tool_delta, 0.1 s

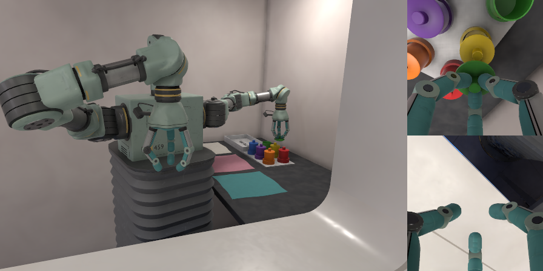R -80 227 639, 0 100 0, 85 0 53, 40, tips 0 -28 146, 24 14 146, -24 14 146. L 426 380 1530, 3 100 -1, 13 1 99, 10, tips 0 13 146, 12 -7 146, -11 -7 146. Base. Camera 1396, 0 24 97, 100 -1 0

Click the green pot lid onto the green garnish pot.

R500500499t500500500i500500500m500500500 L534553498499500505490t500487493i484509490m517509489 B500500500
